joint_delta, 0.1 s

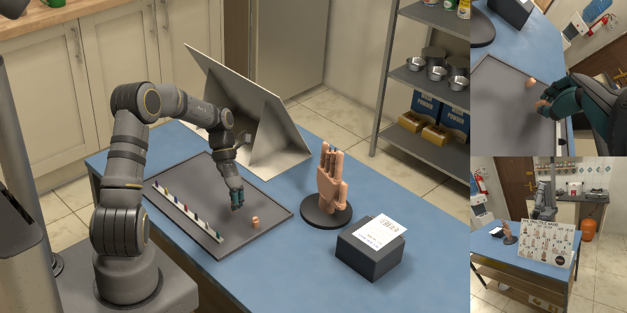R joints -48 43 -30 93 -6 74 137, 430 86 62, 0 0 -100, -40 -92 0, 11, tips 13 26 104, 20 49 106, 5 50 105. Torso joints 575. Base. Camera -349 -849 1111, 52 62 -59, 77 -64 0

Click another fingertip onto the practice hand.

R491461491494462520455489t501510497i499494498m500495498 B500500500
